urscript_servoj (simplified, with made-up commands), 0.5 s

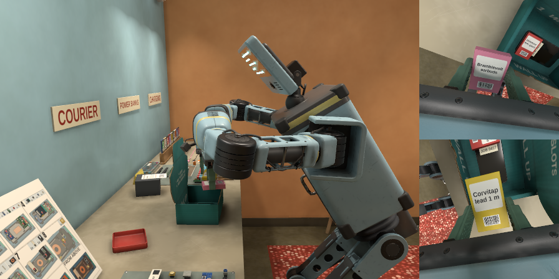R joints 134 37 -99 113 104 -71 -16, 460 -90 135, 0 25 -97, 100 0 0, 54. L joints 125 43 -81 120 99 -99 90, 428 168 162, 0 0 -100, 22 -98 0, 54. Torso joints 363. Base. Camera 298 1273 494, 11 -98 -16, -99 -11 -4
right: servoj([2.3433, 0.6444, -1.7347, 1.9643, 1.8161, -1.2440, -0.2843])
right: rq_move(129)
left: servoj([2.1740, 0.7509, -1.4118, 2.0914, 1.7239, -1.7271, 1.5762])
left: rq_move(129)
set_torso([0.363])
set_base([0.000, 0.000, 0.0000])

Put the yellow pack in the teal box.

right: servoj([2.2025, 0.4981, -1.7798, 1.8427, 1.6869, -1.0985, -0.2549])
right: rq_move(132)
left: servoj([2.1776, 0.7511, -1.4088, 2.0918, 1.7273, -1.7289, 1.5771])
left: rq_move(132)
set_torso([0.362])
set_base([0.000, 0.000, -0.0002])
